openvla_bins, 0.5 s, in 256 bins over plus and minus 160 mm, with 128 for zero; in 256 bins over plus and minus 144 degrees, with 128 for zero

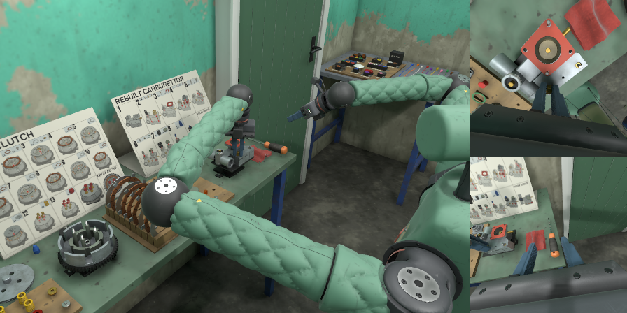R 223 -151 1438, -63 26 73, 62 -39 68, 48. L 10 -16 1365, -2 85 52, 100 6 -5, 12. Base. Camera 1626, 2 -86 -52

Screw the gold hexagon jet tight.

128 128 128 128 128 128 111 129 128 128 128 128 128 62 128 128 128
